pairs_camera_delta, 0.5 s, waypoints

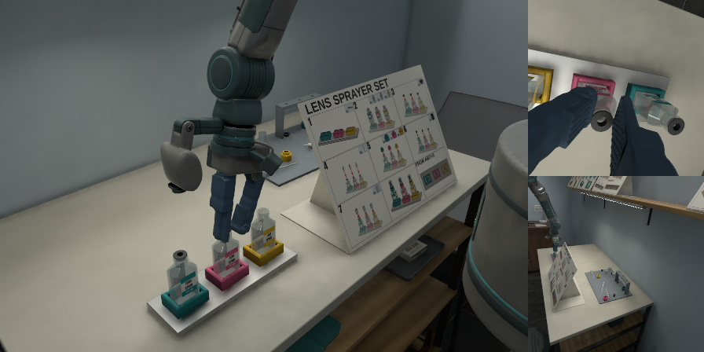R -64 90 701, -12 96 26, -74 9 -67, 20. Base. Camera 532, -1 -88 -48

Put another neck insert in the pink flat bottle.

position x=+0 y=+2 z=+1 rotation rx=+0.0 ry=+0.0 rz=+0.1 grip=+9 | base forward=+0 left=+0 turn_left=+0.0
